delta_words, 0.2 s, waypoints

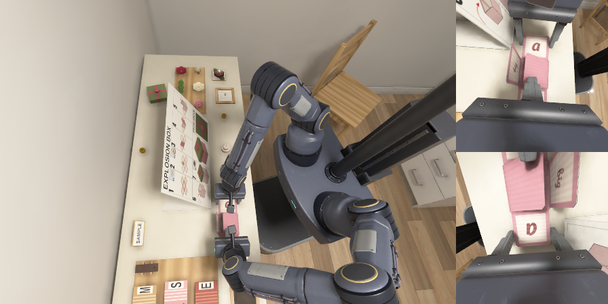R 80 910 224, 0 99 -16, -100 0 -5, 75. L 80 871 102, -3 82 57, 100 0 5, 0. Base. Camera 923, 8 89 44, 100 -9 0

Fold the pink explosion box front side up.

R right 0 tipaway 0 close 3 L right 6 up 20 near 26 tipaway 0 open 26 B500500500
